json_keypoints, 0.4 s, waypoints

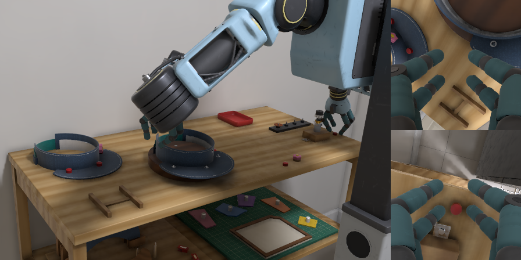R 418 -497 825, 8 -31 -95, -96 -27 0, 27, tips 19 -22 131, 19 22 131, -19 22 131, -19 -22 131. L 420 270 926, 37 4 -93, -80 -50 -34, 27, tips 18 22 131, 19 -21 131, -19 -22 131, -19 22 131. Base. Camera -556 864 1365, 76 -56 -34, -57 -82 5
{"right": {"points": [407.6, -459.7, 938.4, 440.6, -490.6, 824.7, 395.0, -503.4, 824.8], "thumb": [18.5, -22.0, 131.2], "index": [18.6, 21.6, 131.2], "middle": [-18.6, 21.5, 131.1], "ring": [-18.6, -21.9, 130.9]}, "left": {"points": [375.5, 265.2, 1036.8, 401.3, 257.9, 917.5, 438.8, 281.3, 933.5], "thumb": [18.2, 21.7, 130.8], "index": [18.6, -21.5, 130.7], "middle": [-18.6, -22.1, 131.3], "ring": [-18.6, 21.8, 131.4]}, "base": [0.0, 0.0, 0.000]}

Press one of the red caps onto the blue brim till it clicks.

{"right": {"points": [407.3, -460.3, 933.2, 440.5, -491.2, 819.6, 394.7, -504.1, 819.6], "thumb": [18.5, -22.2, 131.2], "index": [18.6, 21.9, 131.2], "middle": [-18.6, 21.9, 131.2], "ring": [-18.6, -22.2, 131.0]}, "left": {"points": [375.4, 265.3, 1036.9, 401.2, 258.0, 917.5, 438.8, 281.4, 933.5], "index": [18.6, -21.6, 130.7], "middle": [-18.6, -21.7, 131.2], "ring": [-18.6, 21.8, 131.3]}}
